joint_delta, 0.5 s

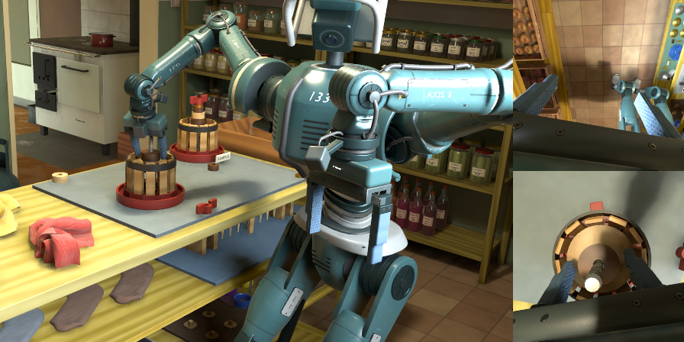R joints 34 121 -59 122 -87 77 153, 182 -540 949, -28 -20 -94, -58 81 0, 70. L joints -20 117 26 96 115 -91 17, 410 430 1100, 0 0 -100, 0 -100 0, 110. Torso joints 389. Base. Camera 1024 998 1446, -60 -75 -29, -79 61 6

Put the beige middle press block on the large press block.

R465390665409463617398500 L500501500500500500500500 B500500500
